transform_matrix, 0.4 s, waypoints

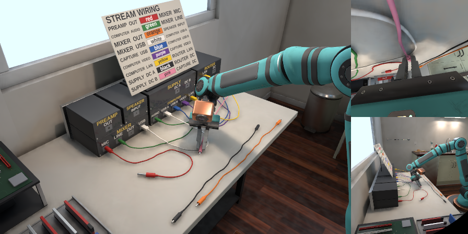R 662 7 20, -36 62 -70, -86 -50 0, 10. Camera 201 656 677, 56 -62 -56, -74 -67 0
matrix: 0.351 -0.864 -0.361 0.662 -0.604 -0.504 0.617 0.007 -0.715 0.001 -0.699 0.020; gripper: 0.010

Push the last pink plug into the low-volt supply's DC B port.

matrix: 0.213 -0.953 -0.217 0.675 -0.660 -0.304 0.687 -0.010 -0.720 -0.003 -0.694 0.070; gripper: 0.000
